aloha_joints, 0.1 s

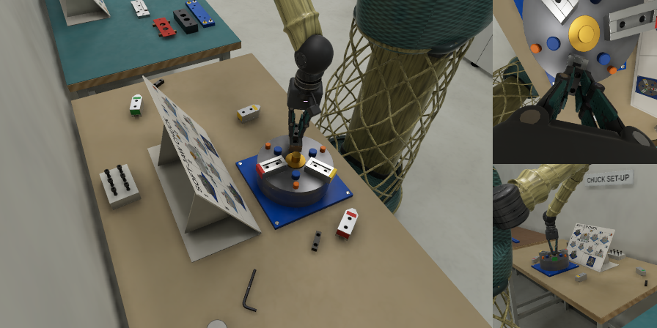R joints 117 7 44 110 106 47 42, 624 61 145, 2 -5 -100, 68 -73 5, 14. Torso joints 803. Base. Camera 1217 495 832, -44 -47 -76, -74 68 1
[2.038, 0.129, 0.774, 1.917, 1.847, 0.827, 0.741, 0.12, 0.803, 0.000, 0.000, 0.000]

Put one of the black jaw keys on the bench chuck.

[2.064, 0.045, 0.745, 1.913, 1.815, 0.867, 0.816, 0.00, 0.803, 0.000, 0.000, 0.000]
